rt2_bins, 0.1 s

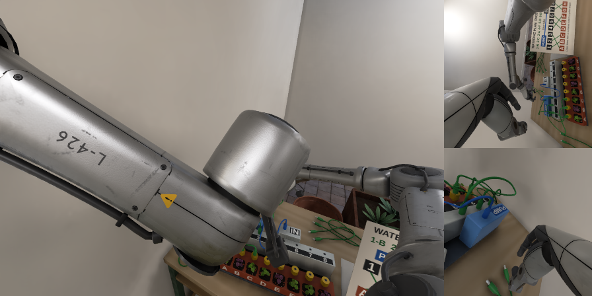R 591 -539 100, 7 -3 -100, 70 72 3, 12, tips 16 31 122, 18 71 123, 7 47 80, -11 43 71. L 361 -244 465, 59 6 -80, -2 100 5, 14, tips 15 -29 134, 16 -73 136, 6 -46 80, -11 -44 71. Base. Head -28 28. Camera 135 -48 737, 77 -42 -47, -47 -88 0

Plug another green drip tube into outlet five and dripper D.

0 125 120 120 138 136 121 225 128 128 128 128 128 128 128 128 128 128 128 128 128 128 128 128 128 128 219 128 128 128 128 128 128 128 128 128 128 128 128 128 128 128 128 128
